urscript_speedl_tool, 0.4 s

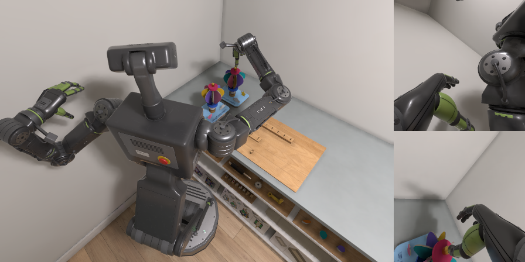R 193 636 996, 1 98 18, 4 -18 98, 63, tips 15 8 125, 24 86 126, 7 86 125, -10 40 66, -22 39 59. L -480 507 547, 9 71 69, -41 66 -63, 96, tips 15 12 123, 21 -106 124, 4 -106 125, -13 -107 122, -28 -104 102. Base. Camera 879, -3 79 62, 100 4 0

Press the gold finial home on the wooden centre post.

speedl(in_tool([0.001, -0.002, 0.006, 0.00, 0.00, 0.00]), a=5) # right
rq_move(83) # right
set_thumb([0.002, -0.001, -0.003]) # right
set_index([0.000, 0.000, 0.000]) # right
set_middle([0.000, 0.000, 0.000]) # right
set_ring([0.000, 0.000, 0.000]) # right
set_little([0.000, 0.000, 0.000]) # right
speedl(in_tool([0.000, 0.001, -0.001, 0.00, 0.00, 0.00]), a=5) # left
rq_move(0) # left
set_thumb([0.000, 0.000, 0.000]) # left
set_index([0.000, 0.000, 0.000]) # left
set_middle([0.000, 0.000, 0.000]) # left
set_ring([0.000, 0.000, 0.000]) # left
set_little([0.000, 0.000, 0.000]) # left
set_base([0.000, 0.000, 0.000])
